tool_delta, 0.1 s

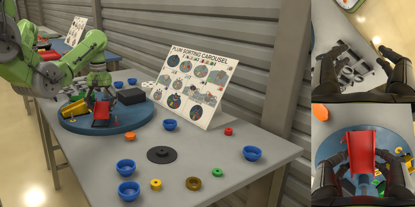R -215 400 925, 1 100 -1, -100 1 -6, 49, tips 18 -35 146, 18 30 146, -18 31 146, -18 -34 146. L -598 386 1219, 0 100 0, -99 0 17, 72, tips 18 44 146, 18 -44 147, -18 -44 146, -18 44 147. Base. Camera 489, 0 39 92, 100 0 0

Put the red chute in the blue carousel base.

R497504506499499502485t500524493i500464486m500463486r500541484 L500500500500500500501t500501500i500500500m500499500r500501500 B500500500
